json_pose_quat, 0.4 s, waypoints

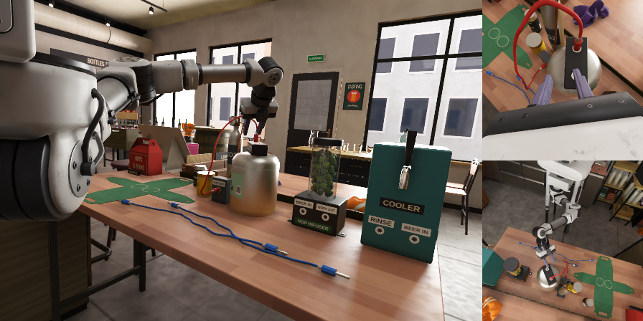R 879 264 296, 36 53 -77, 89 -45 10, 41. Camera 202 -344 327, 71 69 -15, 70 -71 6
{"arm": {"position": [0.879, 0.264, 0.296], "rotation": [0.136, -0.793, -0.505, -0.313], "gripper": 0.041}}

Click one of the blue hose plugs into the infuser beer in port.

{"arm": {"position": [0.807, 0.205, 0.241], "rotation": [0.004, -0.762, -0.628, -0.159]}}
